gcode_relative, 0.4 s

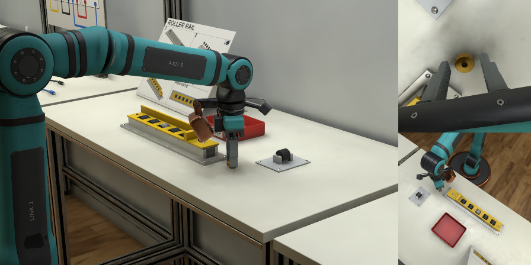R 553 -265 24, 0 0 -100, -88 -48 0, 44. Camera -916 -833 602, 87 39 -31, 40 -92 -3

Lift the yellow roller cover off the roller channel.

G91 G1 X21.2 Y34.8 Z66.6 A5.5 B3.0 C-9.4 S26.2
